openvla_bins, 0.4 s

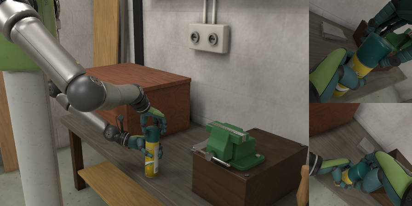R -14 123 1229, 1 95 31, 67 -24 70, 49, tips 17 22 124, 21 86 127, 4 85 126, -12 83 122, -28 85 109. L 4 209 1239, 52 55 -66, -84 17 -52, 25, tips 16 -25 123, 21 -66 124, 4 -65 125, -12 -74 121, -27 -78 109. Camera 693, -1 -95 -31

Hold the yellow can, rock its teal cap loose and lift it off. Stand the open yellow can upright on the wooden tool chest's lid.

129 128 130 115 124 140 90 127 127 128 128 128 128 128 128 128 128 128 128 128 128 128 128 128 128 128 128 128 22 129 119 123 128 133 125 128 130 127 128 130 128 128 130 128
